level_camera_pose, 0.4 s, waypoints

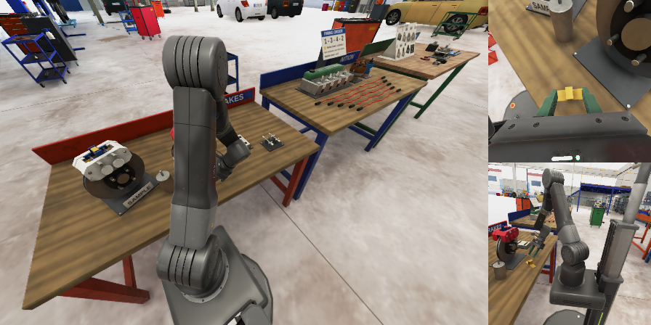R -158 629 484, -62 79 2, 3 0 100, 47. Base. Head -36 47. Camera 713, 0 73 68, 100 0 0
R461657371438579502503500600047 B500500500 E500500

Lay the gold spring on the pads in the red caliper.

R457670370438579502502499600038 E501500
